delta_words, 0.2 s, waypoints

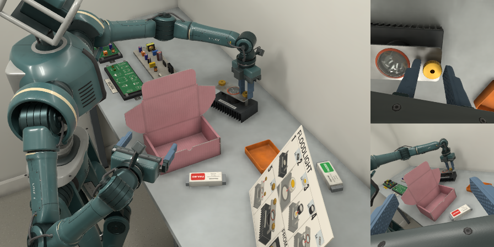R -144 874 1050, 31 12 94, 94 12 -32, 110. L 147 1162 1659, 0 100 -2, 57 -2 -82, 35. Base. Camera 1267, -4 61 79, 100 7 0

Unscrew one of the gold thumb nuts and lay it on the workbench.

L up 1 cw 52 tipright 1 close 1 B499500500
